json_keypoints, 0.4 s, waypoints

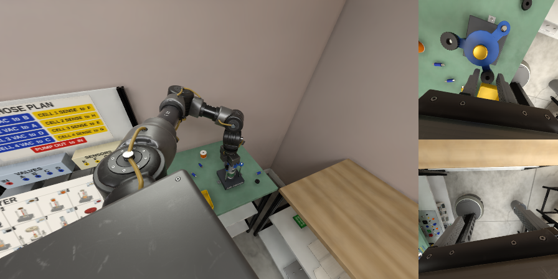R 421 -472 1320, 0 0 -100, 0 -100 0, 110. L 445 409 1029, 0 0 -100, -13 -99 0, 36. Head 56 41. Camera 97 70 1634, 42 63 -65, 83 -56 0
{"right": {"points": [421.2, -471.9, 1439.9, 421.3, -406.8, 1320.0, 421.2, -536.8, 1319.9]}, "left": {"points": [445.3, 409.1, 1149.3, 441.4, 381.3, 1029.3, 448.7, 437.2, 1029.4]}, "head": [0.979, 0.713]}

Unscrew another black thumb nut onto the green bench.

{"right": {"points": [421.8, -472.0, 1439.7, 421.8, -406.9, 1319.7, 421.8, -536.9, 1319.6]}, "left": {"points": [445.4, 409.3, 1149.3, 419.8, 397.4, 1029.3, 470.8, 421.6, 1029.3]}}
